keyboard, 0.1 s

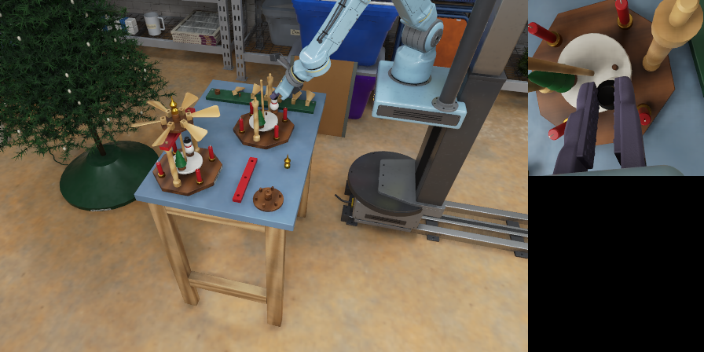R 28 681 1087, -62 74 24, 35 -1 94, 13. Base. Camera 1580, -1 71 71, 100 2 0

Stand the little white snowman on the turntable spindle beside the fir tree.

> a5 w1 x13
